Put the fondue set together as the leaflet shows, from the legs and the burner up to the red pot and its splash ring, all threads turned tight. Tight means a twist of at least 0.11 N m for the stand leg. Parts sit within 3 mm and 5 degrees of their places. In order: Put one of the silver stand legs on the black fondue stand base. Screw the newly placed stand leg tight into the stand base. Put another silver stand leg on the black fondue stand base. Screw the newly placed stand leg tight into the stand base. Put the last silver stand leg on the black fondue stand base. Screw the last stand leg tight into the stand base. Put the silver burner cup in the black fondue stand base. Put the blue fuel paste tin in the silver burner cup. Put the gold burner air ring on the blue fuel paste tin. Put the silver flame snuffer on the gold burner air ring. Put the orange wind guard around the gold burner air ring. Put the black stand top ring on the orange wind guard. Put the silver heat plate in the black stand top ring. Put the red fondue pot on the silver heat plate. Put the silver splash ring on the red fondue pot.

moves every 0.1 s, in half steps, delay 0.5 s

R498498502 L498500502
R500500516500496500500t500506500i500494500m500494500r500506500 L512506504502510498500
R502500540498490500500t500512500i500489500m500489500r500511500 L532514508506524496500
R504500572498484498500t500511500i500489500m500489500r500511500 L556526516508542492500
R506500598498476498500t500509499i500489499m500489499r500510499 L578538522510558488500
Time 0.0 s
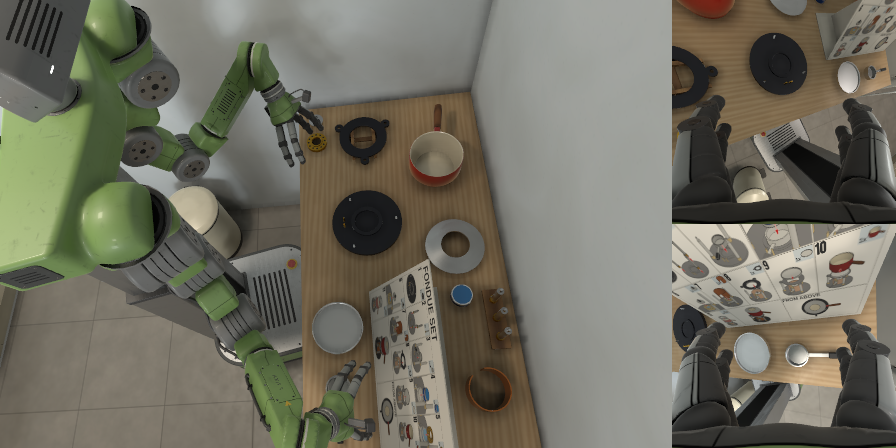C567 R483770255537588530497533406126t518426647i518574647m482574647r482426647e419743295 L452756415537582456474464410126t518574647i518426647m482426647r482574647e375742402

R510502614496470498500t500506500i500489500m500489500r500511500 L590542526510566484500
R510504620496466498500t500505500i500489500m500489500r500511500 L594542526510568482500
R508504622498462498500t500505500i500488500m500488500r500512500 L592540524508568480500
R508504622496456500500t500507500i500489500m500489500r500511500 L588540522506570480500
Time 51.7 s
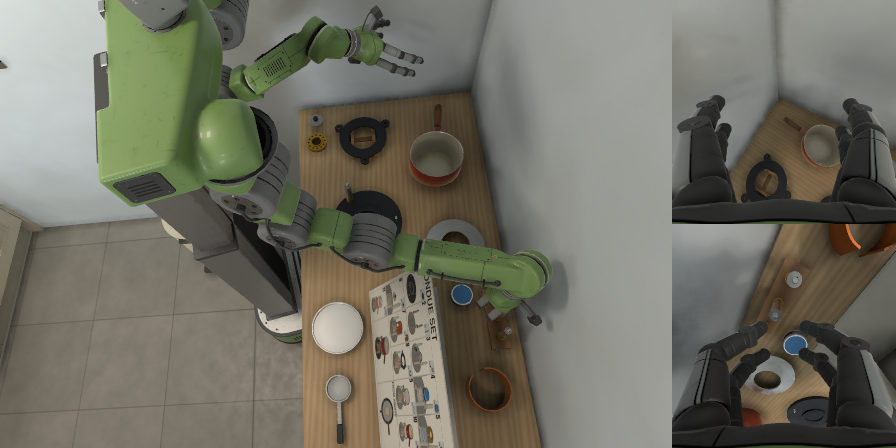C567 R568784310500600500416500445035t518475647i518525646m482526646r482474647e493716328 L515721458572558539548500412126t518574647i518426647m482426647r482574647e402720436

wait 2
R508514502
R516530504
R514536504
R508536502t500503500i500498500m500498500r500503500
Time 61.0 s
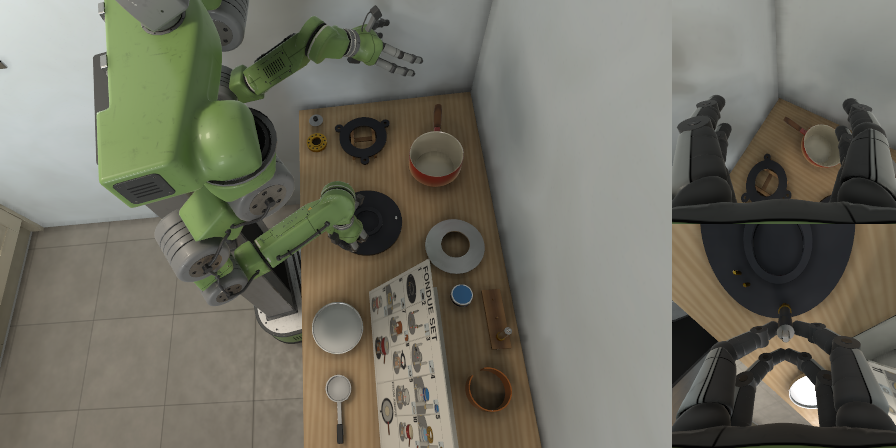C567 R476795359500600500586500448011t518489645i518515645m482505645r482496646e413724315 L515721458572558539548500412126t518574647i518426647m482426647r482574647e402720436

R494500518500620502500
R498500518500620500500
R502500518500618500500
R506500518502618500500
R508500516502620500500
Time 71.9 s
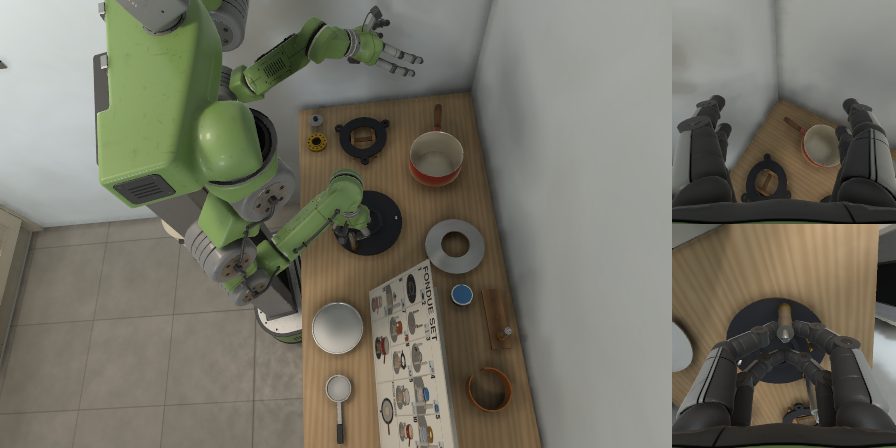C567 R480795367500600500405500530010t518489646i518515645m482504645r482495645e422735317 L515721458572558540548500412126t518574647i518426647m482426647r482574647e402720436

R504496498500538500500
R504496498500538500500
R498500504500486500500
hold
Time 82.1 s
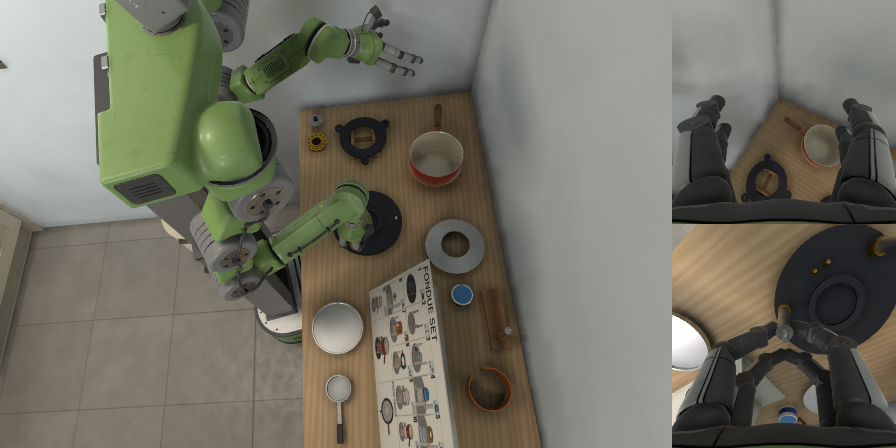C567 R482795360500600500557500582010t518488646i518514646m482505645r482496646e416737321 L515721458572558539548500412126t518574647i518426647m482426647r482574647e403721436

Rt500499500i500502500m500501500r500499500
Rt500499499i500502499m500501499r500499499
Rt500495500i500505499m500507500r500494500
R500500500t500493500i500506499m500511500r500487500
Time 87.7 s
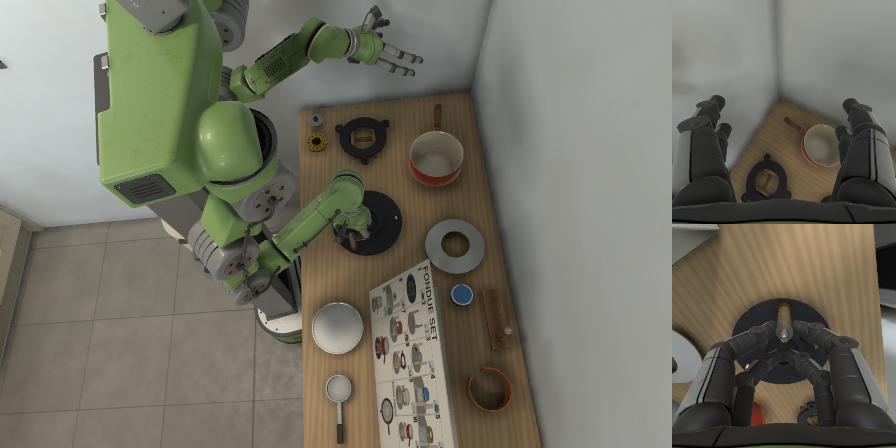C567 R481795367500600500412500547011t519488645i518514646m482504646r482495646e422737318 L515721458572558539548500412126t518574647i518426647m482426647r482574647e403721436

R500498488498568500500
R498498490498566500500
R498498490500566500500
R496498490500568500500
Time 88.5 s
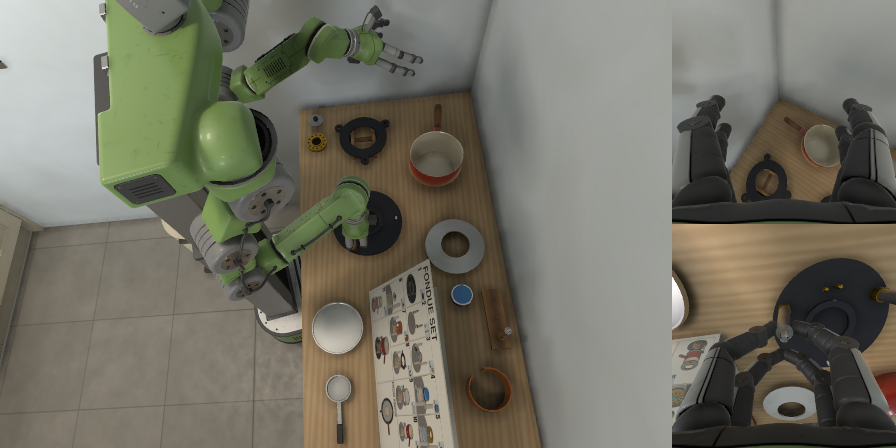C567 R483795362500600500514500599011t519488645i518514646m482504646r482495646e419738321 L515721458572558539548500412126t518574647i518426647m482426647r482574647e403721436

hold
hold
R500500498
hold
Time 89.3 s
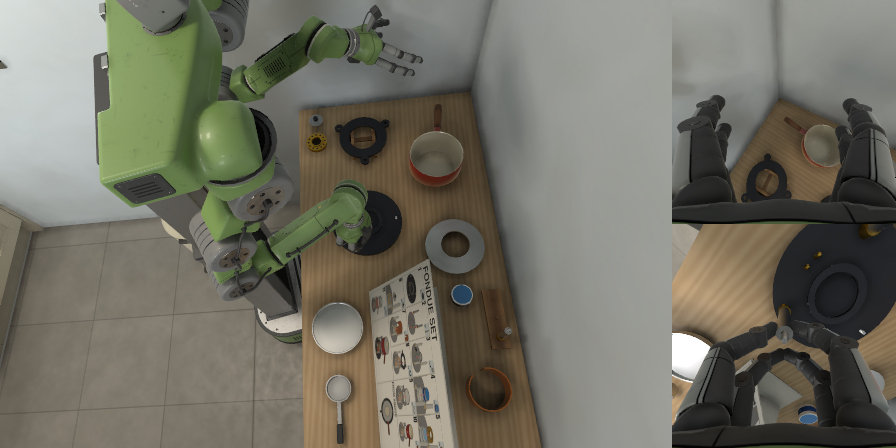C567 R482795360500600500564500577011t518488645i518514646m482504646r482495646e416737321 L515721458572558539548500412126t518574647i518426647m482426647r482574647e403721436

Rt500499500i500500501m500501500r500499500
Rt500499500i500501500m500502500r500498500
Rt500499500i500501500m500503500r500497500
Rt500499499i500501499m500503499r500497499
Rt500496500i500503500m500505500r500495500
R500500500t500489501i500510500m500515500r500485500
Ri500510500m500515500
Rt500495501i500506500
Rt500500501i500499500
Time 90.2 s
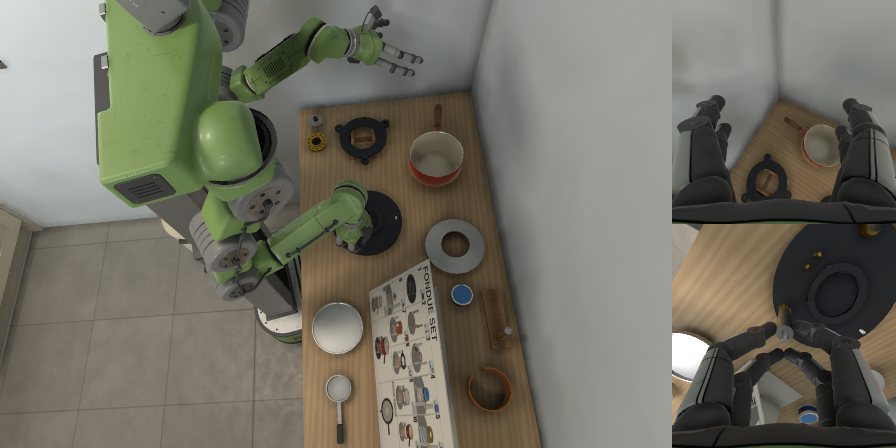C567 R482795360500600500564500577016t518485645i518517647m482507647r482492647e416737320 L515721458572558539548500412126t518574647i518426647m482426647r482574647e403721436

hold
hold
hold
hold
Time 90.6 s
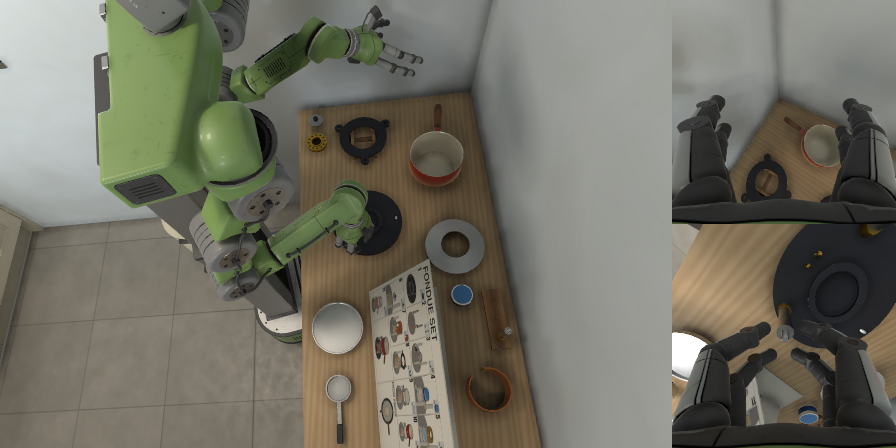C567 R482795360500600500564500577035t518475646i518526646m482520646r482479646e416737320 L515721458572558539548500412126t518574647i518426647m482426647r482574647e403721436

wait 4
R500476500
R502454502500494500500
R510446506500468500500
R518452512500442500500
R524464518500424500500
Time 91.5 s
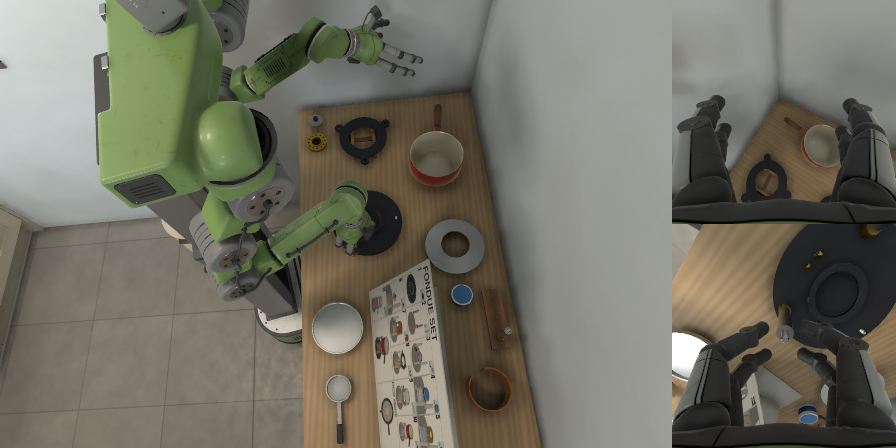C567 R482795360500600500564500577032t518476647i518524646m482524646r482476646e416737320 L515721458572558539548500412126t518574647i518426647m482426647r482574647e403721436

R528478520498414500500
R528486520498410500500
R528490520500408500500
R528492520500408500500
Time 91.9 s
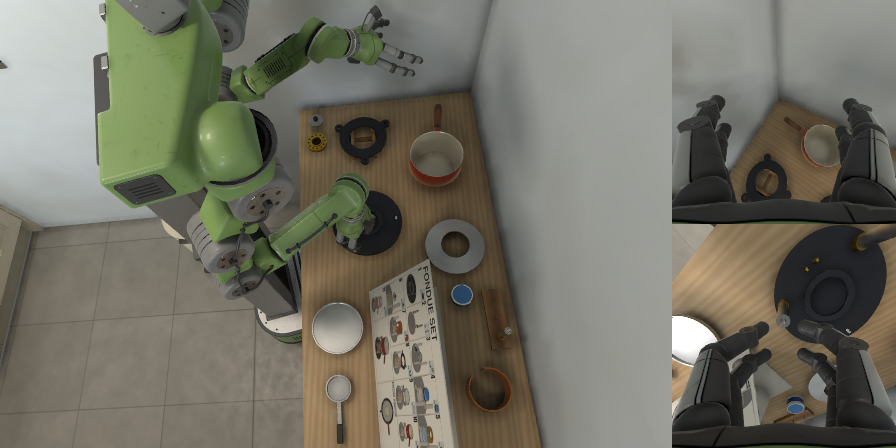C567 R483786361500600500551500586031t518476647i518524646m482524646r482476646e417737321 L515721458572558539548500412126t518574647i518426647m482426647r482574647e403721436

R526492520500408500500
R528490520500408500500
R530490520500408500500
R532492520500408500500
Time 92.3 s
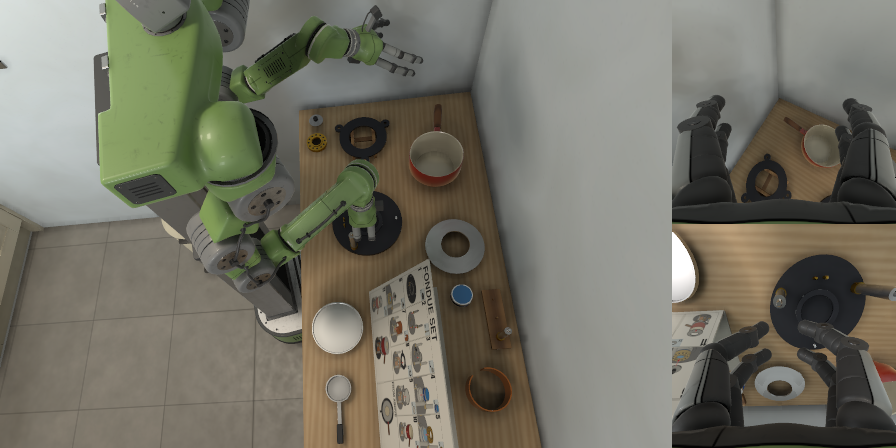C567 R489782365500600500489500599031t518476647i518524646m482524646r482476646e425737325 L515721458572558539548500412126t518574647i518426647m482426647r482574647e403721436

R536494518502410500500
R546496516502410498500
R558498512500410498500t500498499i500502500m500502500r500498500
R578504506500420500500t500498499
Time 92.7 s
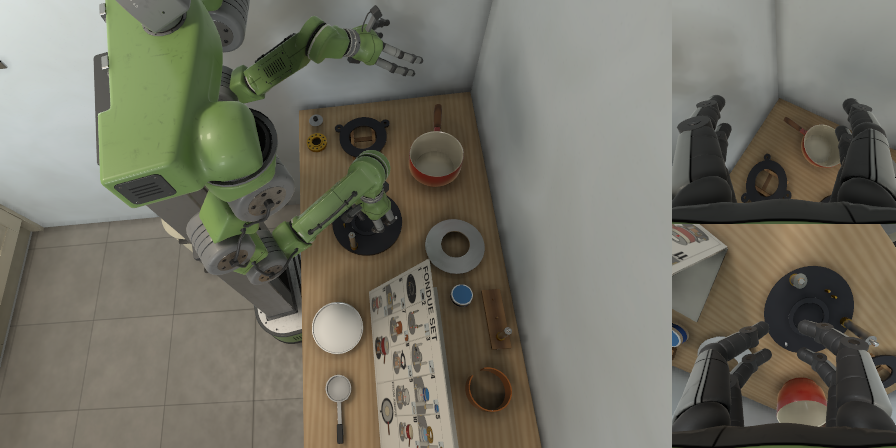C567 R495780369500600500428500570031t518476647i518524646m482524646r482476646e432736329 L515721458572558539548500412126t518574647i518426647m482426647r482574647e403721436

R600510496500436500500t500499500
R610518482500472498500
R612524468500508498500
R604524450500522498500
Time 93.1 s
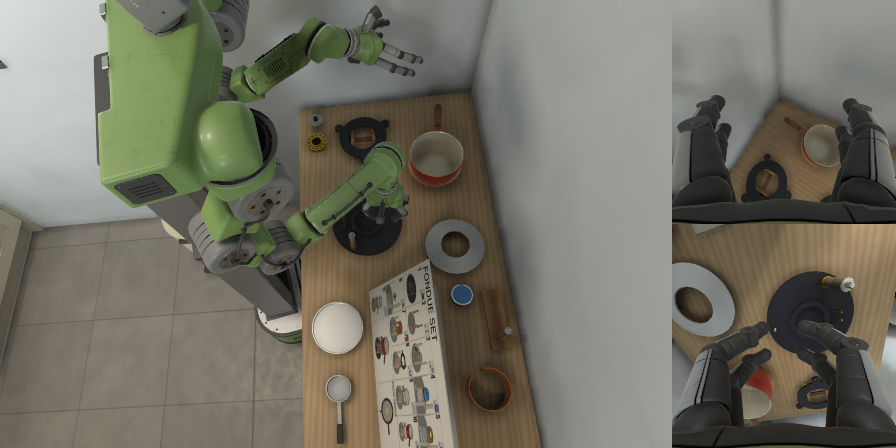C567 R504779373500600500400500509032t518476647i518524646m482524646r482476646e439734334 L515721458572558539548500412126t518574647i518426647m482426647r482574647e403721436

R596520430500522496500
R582514414
R572508402500504498500
R562504396500494498500
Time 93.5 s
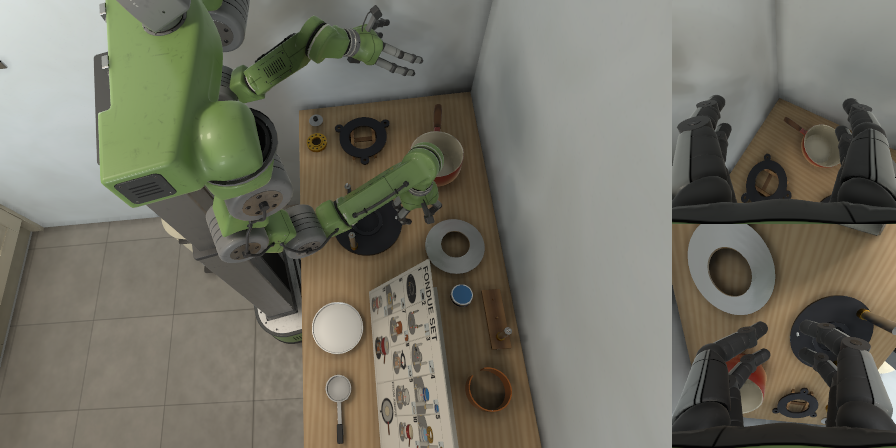C567 R526782371499600500403499475035t518475647i518526646m482526646r482474646e454733342 L515721458572558539548500412126t518574647i518426647m482426647r482574647e403721436

R554502390500486498500
R548498388498480498500
R542496386498474498500
R538492384500472498500
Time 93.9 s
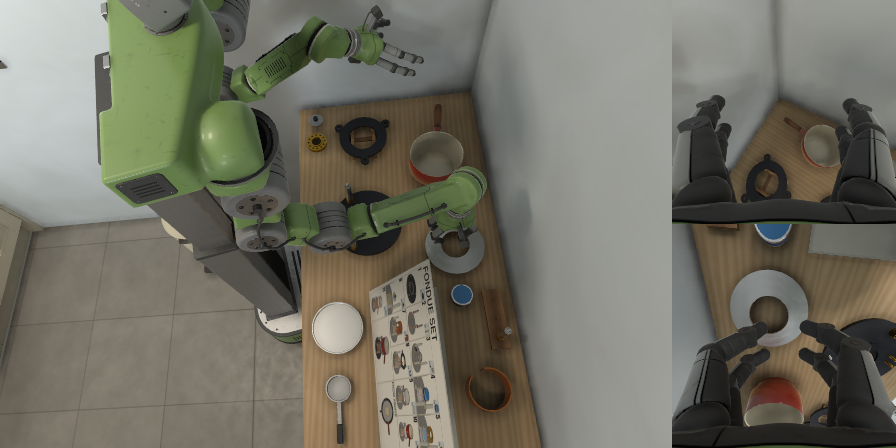C567 R546786356499600500401499486035t518475647i518526646m482526646r482474646e470733343 L515721458572558539548500412126t518574647i518426647m482426647r482574647e403721436

R534490384498470498500
R530490390498470498500
R526492402498472498500
R520494424498478498500
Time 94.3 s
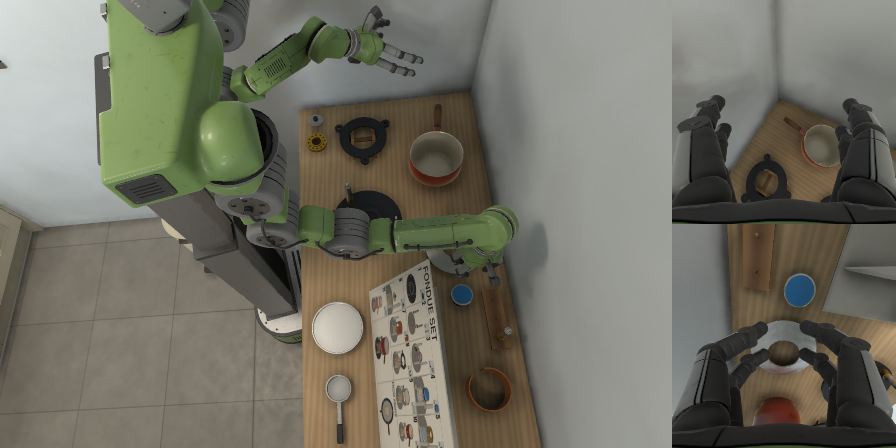C567 R558786332499600500403499474035t518475647i518526646m482526646r482474646e481730338 L515721458572558539548500412126t518574647i518426647m482426647r482574647e402721436

R514494450498486498500
R504494476498494500500
hold
hold
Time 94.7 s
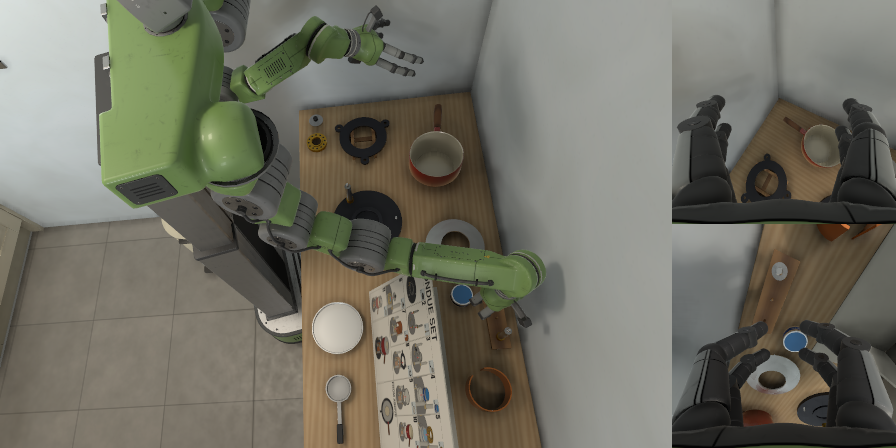C567 R566785308500600501412500453035t518475647i518526646m482526646r482474646e490724328 L515721458572558539548500412126t518574647i518426647m482426647r482574647e402721436

R498498502
R500502502
R508516502
R514530500500500498500
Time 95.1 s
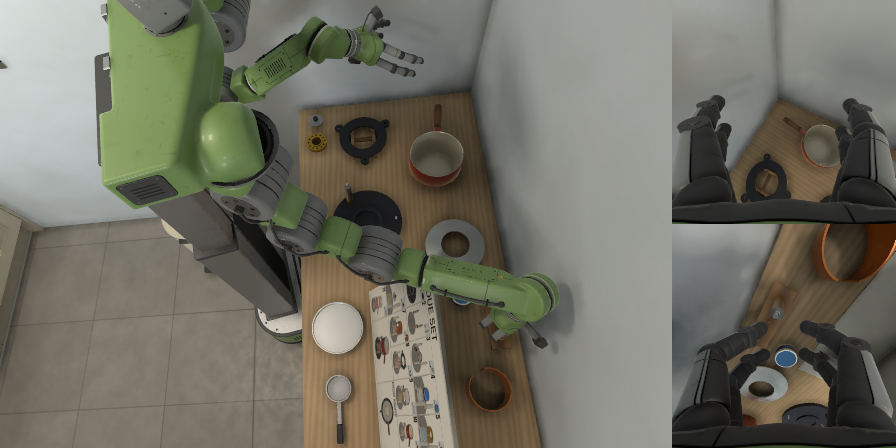C567 R569784298500600500416500445035t518475647i518526646m482526646r482474646e496720323 L515721458572558540548500412126t518574647i518426647m482426647r482574647e402721436

R512534500
R504534500t500503500i500498500m500498500r500502500
R500532500t500503499i500496499m500496499r500504499
R498528502t500510497i500486496m500486496r500514496
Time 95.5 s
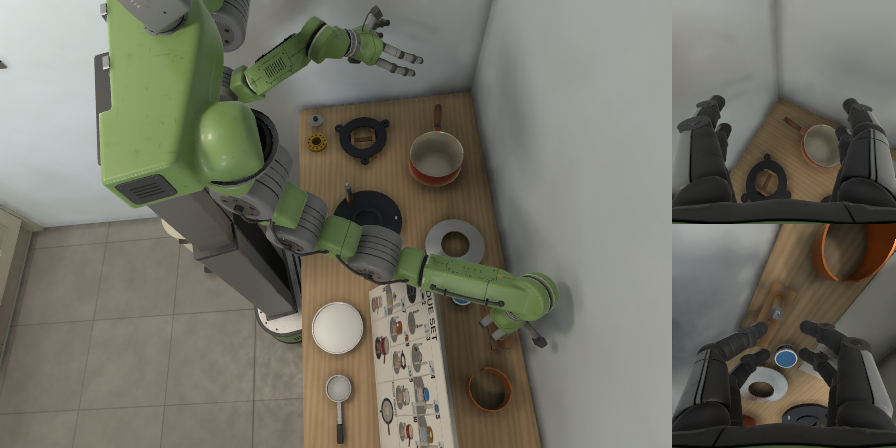C567 R569785299500600500416500445035t518475647i518526646m482526646r482474646e496720323 L515721458572558539548500412126t518574647i518426647m482426647r482574647e402721436

R496516502t500501500i500499500m500499500r500501500
Rt500506499i500492498m500492498r500508498
Rt500496501i500505502m500505502r500495502
Rt500500501i500501502m500501502r500499502
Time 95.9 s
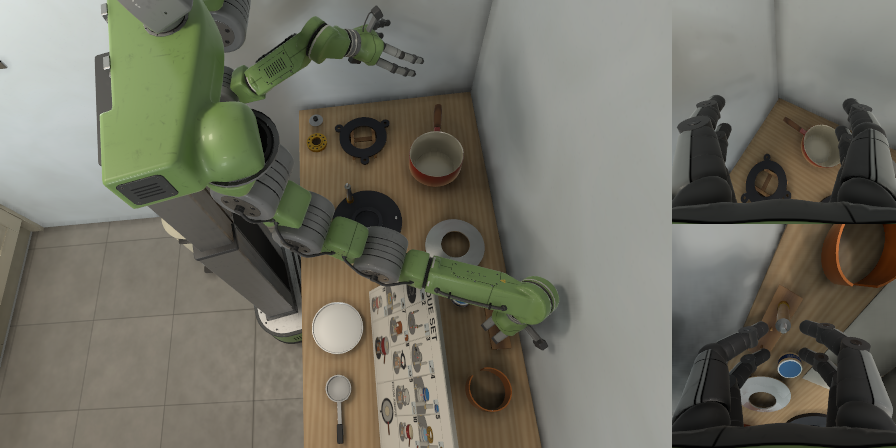C567 R572793299500600500416500445032t518476647i518525646m482525646r482475646e498721322 L515721458572558539548500412126t518574647i518426647m482426647r482574647e402721436

Rt500502501i500499502m500499502r500501502
Rt500503501
Rt500504500i500495500m500495500r500505500
Rt500505500i500495500m500495500r500505500
Ri500495500m500495500r500505500
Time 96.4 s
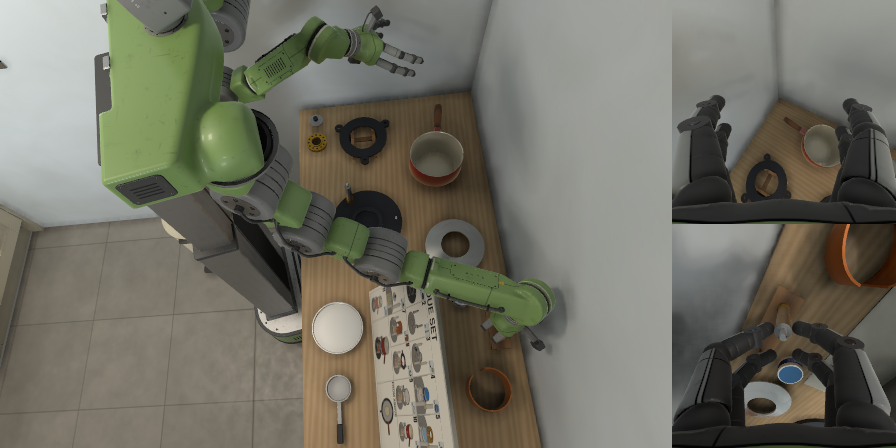C567 R571796299500600500416500445022t518481645i518518645m482518645r482482645e498722322 L515721458572558540548500412126t518574647i518426647m482426647r482574647e402721436

Rt500499500i500499500m500495500r500505500
Rm500495500r500505500
Rm500495500r500505500
Rm500495500r500505500
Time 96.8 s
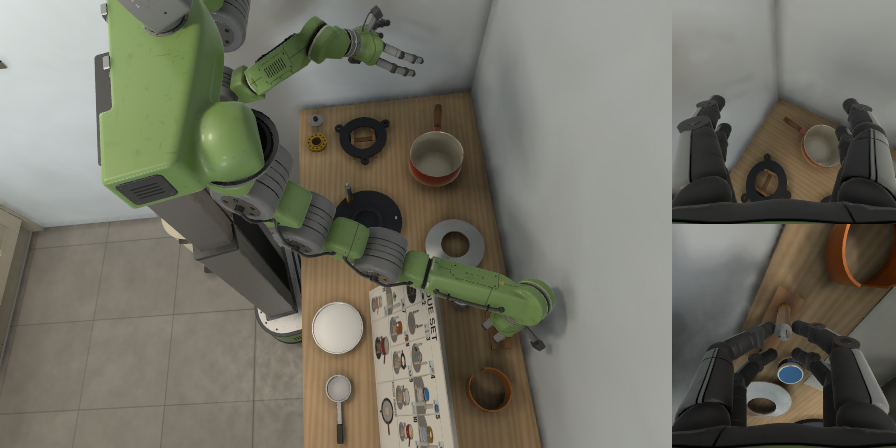C567 R571796299501600500416500445016t518484647i518516647m482516647r482484647e498722322 L515721458572558540548500412126t518574647i518426647m482426647r482574647e402721436

Rm500495500r500505500
Rt500512496i500483493m500486493r500515493
Rt500520491i500472486m500476485r500524485
Rt500515493i500478489m500481488r500519488
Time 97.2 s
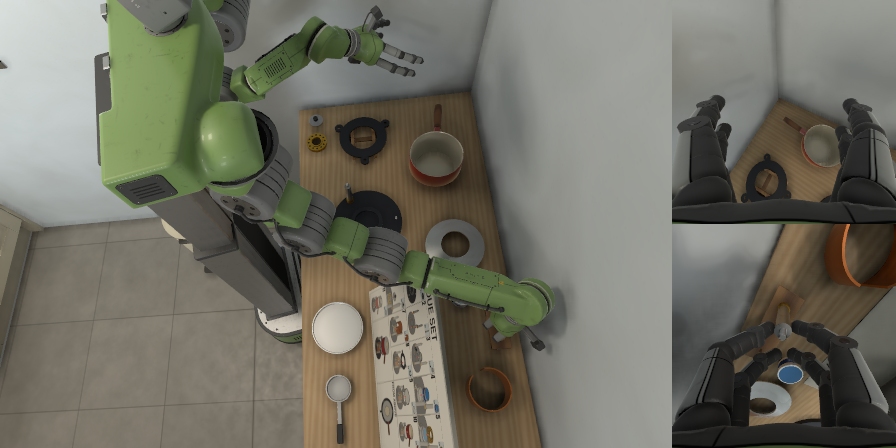C567 R571796299501600500416500445016t518483647i518516647m482510647r482490647e498722322 L515721458572558540548500412126t518574647i518426647m482426647r482574647e402721436

Rt500516493i500476489m500480488r500520488
Rm500480489r500520489
hold
hold
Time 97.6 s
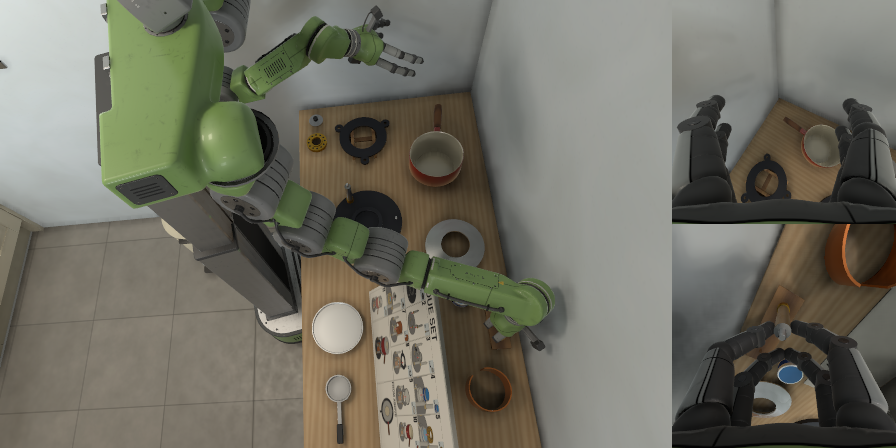C567 R571796299500600500416500445013t518485646i518514647m482506646r482495646e498722322 L515721458572558540548500412126t518574647i518426647m482426647r482574647e402721436

hold
hold
R498496502
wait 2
R496472502500498500500
R494450506
R488450532500492500500t501518492i500475487m500478487r500522487
R480462562500482502500t501521490i500470484m500474484r500526484
R474476586500476502500t500524488i500467481m500470481r500530481
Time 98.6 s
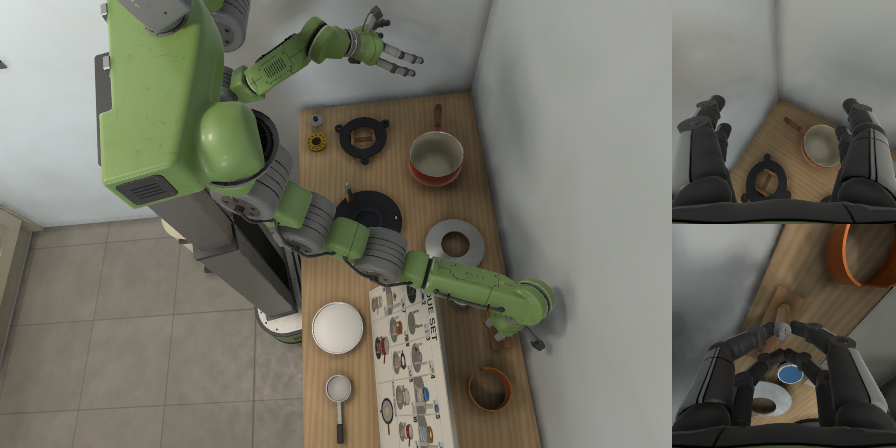C567 R571796299500600500416500445012t518485646i518513646m482505645r482495645e498722322 L515721458572558540548500412126t518574647i518426647m482426647r482574647e402721436

R472486600500474500500t500526486i500463477m500467477r500533477
R468494606500470500500t500529484i500459473m500464473r500536473
R466494604502466502500t500530482i500457470m500461470r500539470
R464494600502462502500
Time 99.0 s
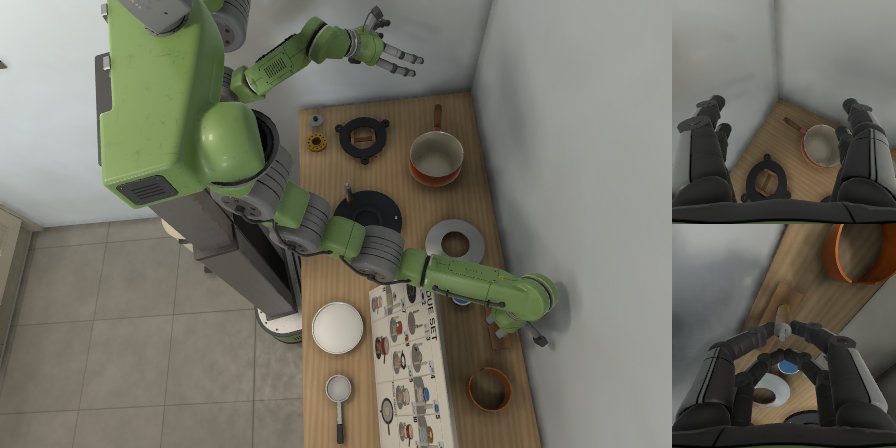C567 R570789301501600500418500443012t518485646i518513646m482505645r482495645e496722324 L515721457572558540548500412126t518574647i518426647m482426647r482574647e402721436

R460492600502456500500
R454494598500448500500
R450494596500442500500
R446494596502434502500
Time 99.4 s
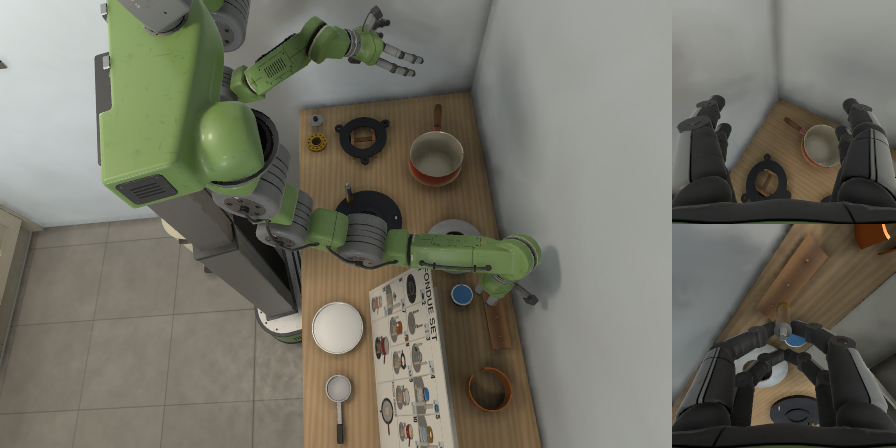C567 R565785322501600499431500428011t518486646i518513646m482505645r482495645e488725333 L515721458572558540548500413126t518574647i518426647m482426647r482574647e402721436

R444494592502430502500
R440494588502426500500e458492516 Le500502500
R436494586502422500500
R428496582502420500500
